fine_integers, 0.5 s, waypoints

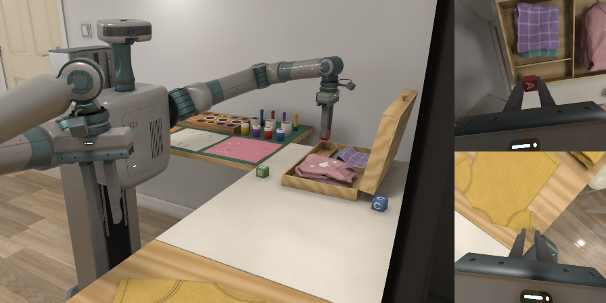R 434 -444 183, 8 0 -100, -86 -50 -7, 24. L 529 574 92, 0 0 -100, 1 -100 0, 33. Base. Camera 980 -897 549, -49 80 -33, 85 52 -1
43376,-44369,18257,-26836,15434,-1061,2395,52879,57418,9195,31378,163,-27,3275,0,0,0

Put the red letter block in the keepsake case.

43375,-44380,18251,-26826,15430,-1051,2395,53161,58489,7075,31412,161,3,2278,-1,-2,0
